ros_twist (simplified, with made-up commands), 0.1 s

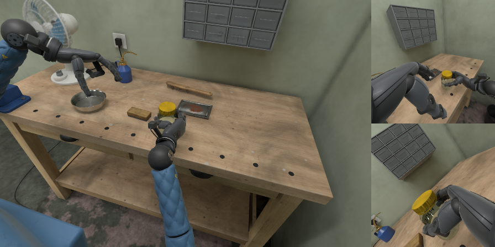R 628 -105 94, 69 69 -20, 71 -71 1, 59, tips 16 10 124, 27 85 125, 6 86 125, -16 89 121. L 537 66 243, -11 -51 -85, -87 46 -16, 85, tips 17 4 123, 28 -98 125, 6 -98 125, -13 -40 67. Camera 91 -314 544, 74 18 -64, 28 -96 5

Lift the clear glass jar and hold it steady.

right_twist: {linear: {x: -0.088, y: 0.232, z: -0.002}, angular: {x: -0.06, y: 0.02, z: 0.36}}
right_gripper: {position: 0.044}
right_thumb: {thumb_x: 0.000, thumb_y: 0.000, thumb_z: 0.000}
right_index: {index_x: 0.000, index_y: 0.000, index_z: 0.000}
right_middle: {middle_x: 0.000, middle_y: 0.000, middle_z: 0.000}
right_ring: {ring_x: 0.000, ring_y: 0.000, ring_z: 0.000}
left_twist: {linear: {x: 0.056, y: -0.035, z: -0.084}, angular: {x: 0.88, y: -0.35, z: -0.67}}
left_gripper: {position: 0.085}
left_thumb: {thumb_x: 0.000, thumb_y: 0.000, thumb_z: 0.000}
left_index: {index_x: 0.000, index_y: 0.000, index_z: 0.000}
left_middle: {middle_x: 0.000, middle_y: 0.000, middle_z: 0.000}
left_ring: {ring_x: 0.000, ring_y: 0.000, ring_z: 0.000}
